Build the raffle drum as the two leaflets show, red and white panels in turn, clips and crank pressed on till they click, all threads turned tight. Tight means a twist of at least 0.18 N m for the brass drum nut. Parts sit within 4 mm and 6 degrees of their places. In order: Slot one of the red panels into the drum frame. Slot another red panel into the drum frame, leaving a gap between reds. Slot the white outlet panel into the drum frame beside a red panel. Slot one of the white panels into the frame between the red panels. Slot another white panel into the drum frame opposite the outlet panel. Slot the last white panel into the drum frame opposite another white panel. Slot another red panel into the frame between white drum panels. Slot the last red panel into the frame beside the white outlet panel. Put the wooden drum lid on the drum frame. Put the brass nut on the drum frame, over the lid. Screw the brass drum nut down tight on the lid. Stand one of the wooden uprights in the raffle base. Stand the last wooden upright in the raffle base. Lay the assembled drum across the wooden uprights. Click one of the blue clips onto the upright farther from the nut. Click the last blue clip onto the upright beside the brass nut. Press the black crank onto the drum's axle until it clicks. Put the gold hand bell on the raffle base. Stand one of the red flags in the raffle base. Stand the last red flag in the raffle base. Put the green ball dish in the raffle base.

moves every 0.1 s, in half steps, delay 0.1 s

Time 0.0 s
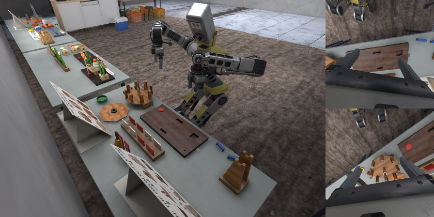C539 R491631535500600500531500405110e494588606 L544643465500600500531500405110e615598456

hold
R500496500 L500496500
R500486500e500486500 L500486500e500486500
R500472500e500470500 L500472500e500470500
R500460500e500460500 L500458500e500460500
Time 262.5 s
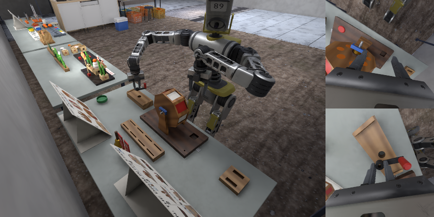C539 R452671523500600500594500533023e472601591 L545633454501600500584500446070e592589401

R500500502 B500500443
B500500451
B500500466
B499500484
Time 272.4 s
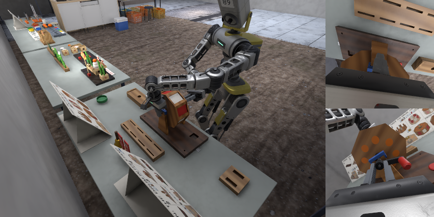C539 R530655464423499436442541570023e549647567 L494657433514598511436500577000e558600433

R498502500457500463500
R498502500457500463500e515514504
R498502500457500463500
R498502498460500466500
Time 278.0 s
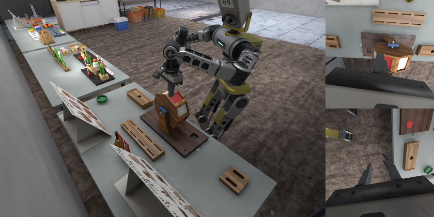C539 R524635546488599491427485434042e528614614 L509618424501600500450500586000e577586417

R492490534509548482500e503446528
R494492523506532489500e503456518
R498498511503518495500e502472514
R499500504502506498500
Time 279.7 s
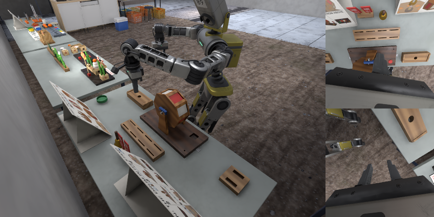C539 R491633561501600500402501478042e509601627 L462618434501600500461500592000e533585419

B532499482
L504498497 B517499490
L506498497 B506500500
B503500512
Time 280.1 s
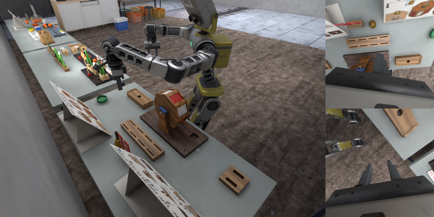C539 R480633565501600500402501483042e499601631 L445618440501600500465500594000e512585422

B507500524
L498502498 B513500536
R496502499 L498502498 B518501547
B521502556
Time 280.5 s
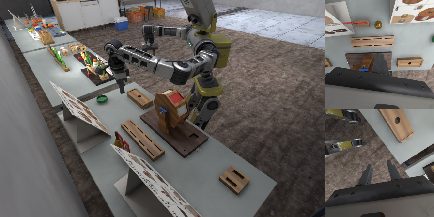C539 R474633558501600500403501475042e490601626 L450618429501600500457500590000e517585418

R499500496 L502500498 B524502564
B526501571
B528501575
L500500500 B528502577
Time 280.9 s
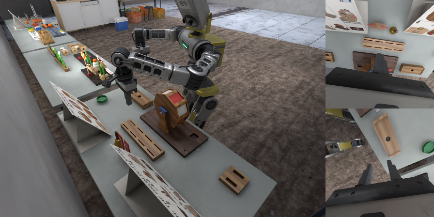C539 R461633536501600500410501456042e464601607 L463618406501600500440500580000e530585408

B528502577
L502500498 B527502575
B526502571
B524502565
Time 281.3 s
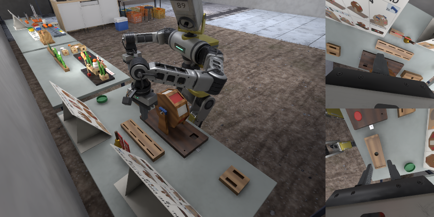C539 R451633509501600501423501437042e438601579 L483618382500600501424500565000e548585400

B521501557
B517501547
L498500502 B513500537
R500498502 L498500502 B509500525
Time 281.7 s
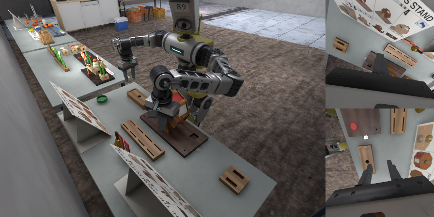C539 R448633488500600501434501425042e423601553 L500618369500600501414500551000e562585396

B505500513
R499500504 L496498503
hold
R500500502
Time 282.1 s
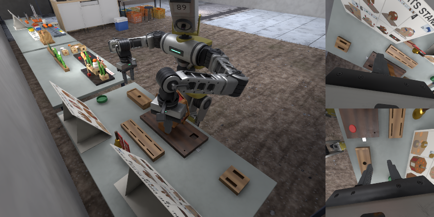C539 R448633484500600501437501423042e419601546 L504618367500600501412500548000e566585396

hold
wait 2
R499502496500496500500
R496506478496482501500e499484494
R491512459492464503500e498474490
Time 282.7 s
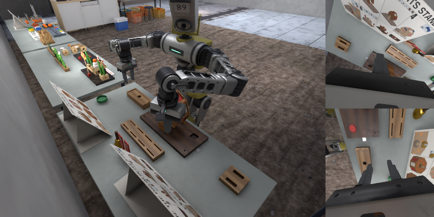C539 R448633484500600500437501422042e419601546 L504618367500600501412500548000e565585396

R486518440489448506500e502484475
R483522428487438506503
R482524422487436508500
R482526422488434510500
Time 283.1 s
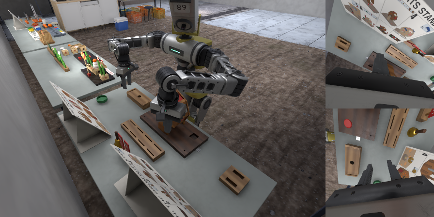C539 R446636472498600493468493405042e420598541 L504618367500600501412500548000e565585396

R484526422488434512500
R482526422488434514500
R482528422488436514500
R482528422489436516500
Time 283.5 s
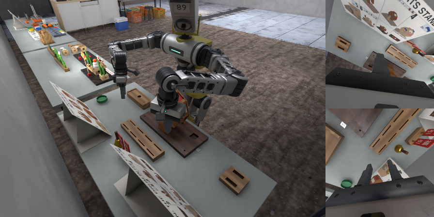C539 R442642455496598483517484403045e422601532 L504618367500600501412500548000e565585396

R482528422489436518500
R482530422489436520500e516504463
R485532423490436522500
R483532424490438524500
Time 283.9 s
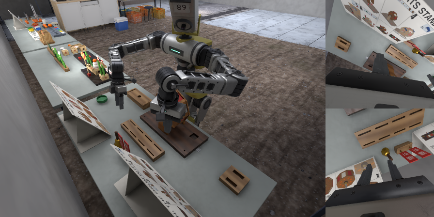C539 R439648438494596473562482423045e426603523 L504618367500600501412500548000e565585396

R485536427490438526500
R486540433490440526500
R489546447492450522500
R492546463493462517500
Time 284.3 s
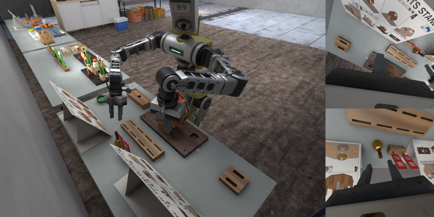C539 R436656423492593463592493460045e431606515 L504618367500600501412500548000e565585396

R494536479496478511500
R498524490499490504500
R499512496
hold
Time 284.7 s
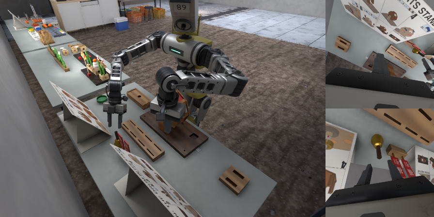C539 R434664417491591459598500479045e434609512 L504618367500600501412500548000e565585396

hold
hold
hold
R501514496
R503528493
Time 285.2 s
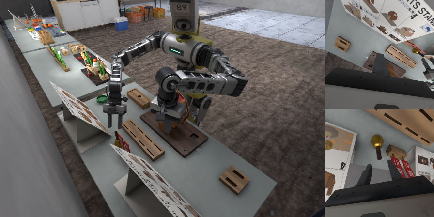C539 R434665417491591459598500479045e434610512 L504618367500600501412500548000e565585396

R503542491e512514488
R501548492
R499546494
R499536496
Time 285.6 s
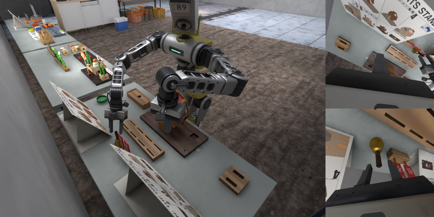C539 R435674415491591459598500479045e436613510 L504618367500600501412500548000e565585396

R498522498
R500510498
hold
hold
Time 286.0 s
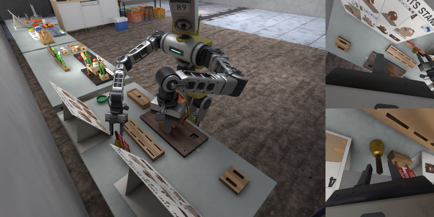C539 R435678415491591459598500479045e438616509 L504618367500600501412500548000e565585396

R500500500500500502460
R500500500500500502460
R500500500500500500476
hold
